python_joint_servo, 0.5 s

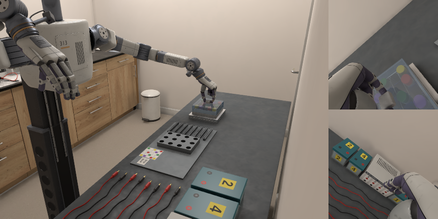R joints 102 87 -71 123 -95 85 -144, 444 -375 422, 0 0 -100, 100 0 0, 96, tips 15 -12 123, 21 106 124, 4 106 125, -13 107 122, -28 104 102. L joints 23 68 -29 78 71 -45 -2, 561 545 98, 1 2 -100, -100 1 -1, 14, tips 15 -26 124, 15 -66 125, 7 -45 63, -10 -42 56, -22 -42 51. Torso joints 825. Base. Camera 985 -832 632, -42 82 -38, 89 45 -1
right.servo_j([1.773, 1.510, -1.247, 2.145, -1.658, 1.485, -2.507])
right.gripper.move(0.096)
right.move_thumb(0.015, -0.012, 0.123)
right.move_index(0.021, 0.106, 0.124)
right.move_middle(0.004, 0.106, 0.125)
right.move_ring(-0.013, 0.107, 0.122)
right.move_little(-0.028, 0.104, 0.102)
left.servo_j([0.398, 1.180, -0.502, 1.362, 1.236, -0.777, -0.031])
left.gripper.move(0.014)
left.move_thumb(0.015, -0.026, 0.124)
left.move_index(0.015, -0.066, 0.125)
left.move_middle(0.007, -0.045, 0.063)
left.move_ring(-0.010, -0.042, 0.056)
left.move_little(-0.022, -0.042, 0.051)
torso.move(0.825)
base.move(0.000, 0.000, 0.000)

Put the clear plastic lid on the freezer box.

right.servo_j([1.772, 1.512, -1.248, 2.146, -1.658, 1.483, -2.507])
left.servo_j([0.405, 1.207, -0.491, 1.395, 1.244, -0.803, -0.014])
left.gripper.move(0.024)
left.move_thumb(0.015, -0.020, 0.124)
left.move_index(0.015, -0.074, 0.125)
left.move_middle(0.007, -0.043, 0.073)
left.move_ring(-0.010, -0.041, 0.065)
left.move_little(-0.021, -0.040, 0.056)
